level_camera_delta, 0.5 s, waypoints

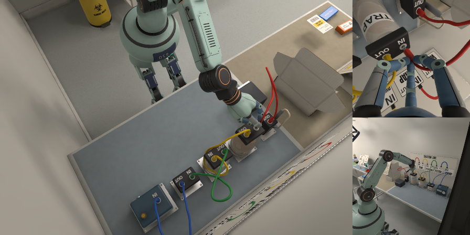R 276 755 319, 68 68 -28, 69 -72 -8, 4, tips 0 -12 145, 14 5 146, -4 1 147. Base. Camera 991, -1 91 41, 100 2 0

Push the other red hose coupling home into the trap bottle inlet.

R499509500500500500496t500502498i493498497m509496494 B500500500
